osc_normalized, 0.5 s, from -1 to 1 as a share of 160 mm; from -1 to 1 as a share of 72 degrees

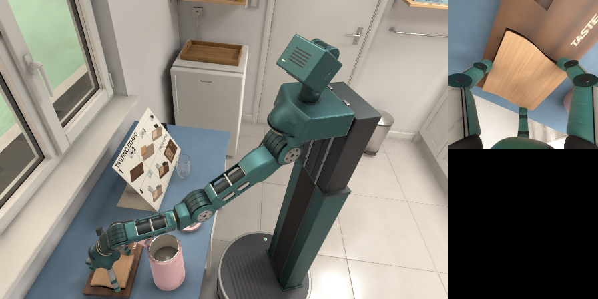R 700 79 54, 0 0 -100, -95 30 0, 126, tips 0 -67 154, 63 37 154, -64 37 154. Base. Camera 477 623 1074, -22 -71 -67, -96 26 4

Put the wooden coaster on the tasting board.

[0.025, -0.014, -0.085, 0.000, 0.001, 0.007, -0.50, 0.000, 0.000, 0.000, 0.001, 0.007, 0.000, 0.000, 0.000, 0.000, 0.000, 0.000, 0.000]
